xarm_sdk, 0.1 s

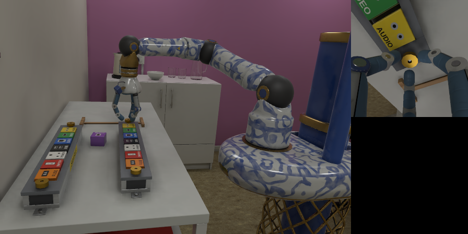R 490 -242 927, 0 -1 -100, 50 -86 1, 29, tips 0 -23 146, 20 11 147, -19 11 146. Base. Camera 601 731 1214, -28 -92 -28, -96 27 6
arm.set_servo_cartesian([490.4, -242.3, 927.2, 179.6, 0.1, 30.2])
arm.set_gripper_position(174)
arm.move_thumb(0.0, -22.9, 146.2)
arm.move_index(19.7, 11.1, 146.9)
arm.move_middle(-19.4, 10.8, 146.1)
base.move(0.0, 0.0, 0.0)

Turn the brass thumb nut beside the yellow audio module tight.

arm.set_servo_cartesian([490.3, -242.4, 926.8, 179.9, 0.7, 59.9])
arm.move_thumb(0.0, -22.6, 146.2)
arm.move_index(19.9, 11.3, 146.4)
arm.move_middle(-18.8, 10.1, 146.1)
